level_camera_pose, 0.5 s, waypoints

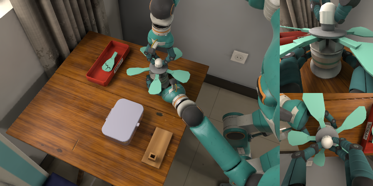R 45 689 620, 0 100 0, -91 0 41, 16, tips 0 -17 144, 12 20 146, -12 12 145. L 42 772 614, -46 13 88, 89 -1 46, 68, tips 0 43 145, 12 -42 146, -12 -42 146. Base. Camera 1451, -4 82 57, 100 4 0
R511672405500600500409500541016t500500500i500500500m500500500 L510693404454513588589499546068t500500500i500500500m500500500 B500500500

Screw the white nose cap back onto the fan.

R511672405499600499405500532034t500491500i500506500m500514501 L511693404453513587588500547054t500465492i500531493m500530493
